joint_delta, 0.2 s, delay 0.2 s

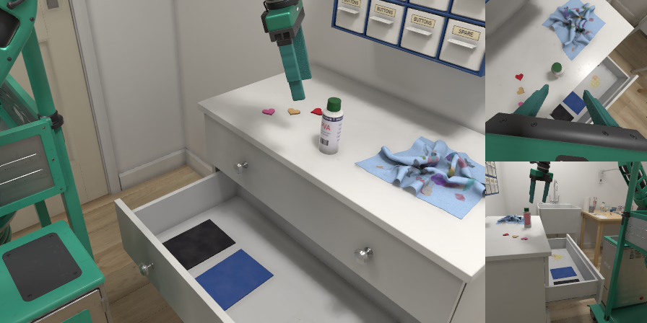R joints -92 35 -3 65 30 66 25, 358 679 515, 21 18 -96, 60 -80 -2, 88. Camera 965 34 918, -64 52 -56, 63 78 0

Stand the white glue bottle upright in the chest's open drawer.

R485547468437468487444500
